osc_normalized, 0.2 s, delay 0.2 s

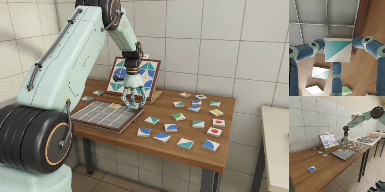R 519 257 52, 1 0 -100, 98 -17 1, 51, tips 0 -32 146, 33 19 147, -27 15 146. Base. Camera -171 -405 471, 70 61 -37, 65 -76 -1

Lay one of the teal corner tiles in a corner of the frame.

[-0.003, 0.008, -0.003, 0.009, 0.003, -0.011, 0.49, 0.000, 0.000, 0.000, 0.000, 0.000, 0.000, 0.000, 0.000, 0.000, 0.000, 0.000, 0.000]
